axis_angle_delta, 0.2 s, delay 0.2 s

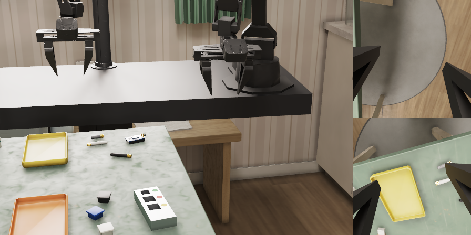R 280 -70 960, 4 -3 -100, -6 100 -3, 63. L 434 292 944, -4 -1 -100, 2 100 -1, 61. Camera 1590 52 1331, -93 10 -36, 11 99 -1

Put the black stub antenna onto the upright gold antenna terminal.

right position: 0.0 0.2 -0.3; rotation: 0.43 0.38 -0.82 20.8; gripper: 6.0
left position: 0.3 -4.0 -1.6; rotation: 0.02 0.07 -1.00 20.9; gripper: 5.4
